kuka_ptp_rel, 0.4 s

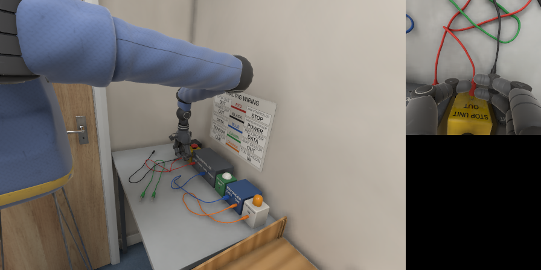R joints 85 1 -111 81 -69 -4 87, 736 177 35, 3 -1 -100, 10 99 0, 4, tips 0 -15 159, 15 10 160, -15 13 161. Torso joints 827. Base. Camera 103 -672 612, 62 69 -37, 76 -64 9

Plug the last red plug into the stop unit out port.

PTP_REL {A1 -0.04, A2 -0.08, A3 -0.04, A4 -1.42, A5 0.12, A6 0.52, A7 -1.24}
GRIP(0.0)
